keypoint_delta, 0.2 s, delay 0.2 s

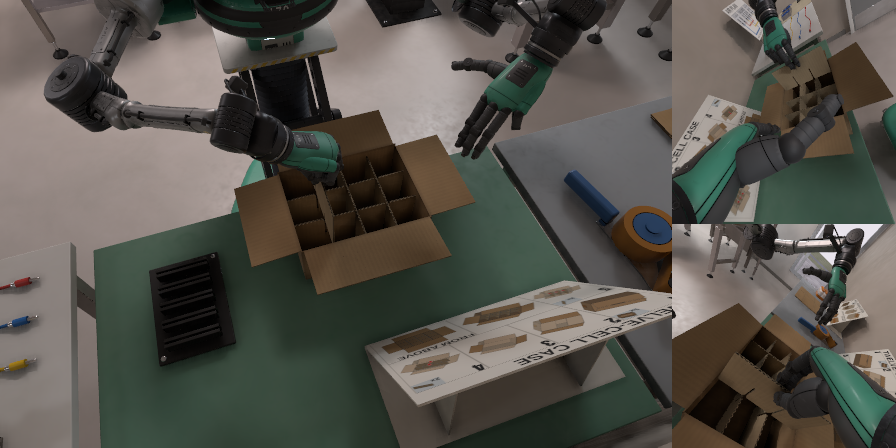R -37 617 474, 5 100 3, 94 -6 33, 0, tips 15 40 125, 24 54 125, 6 53 126, -10 43 56, -22 42 51. L 269 594 570, -1 100 1, 74 0 68, 66, tips 115 -41 51, 23 -120 117, 4 -123 122, -14 -121 116, -17 -40 55. Base. Camera 812, -1 85 52, 100 1 0

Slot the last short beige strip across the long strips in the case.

R500539501501501500500501501t501513496i499495498m500493496r500499500l501500501 L500500500503500503497500497t500500500i500500500m500500500r500500500l500500500 B500500500
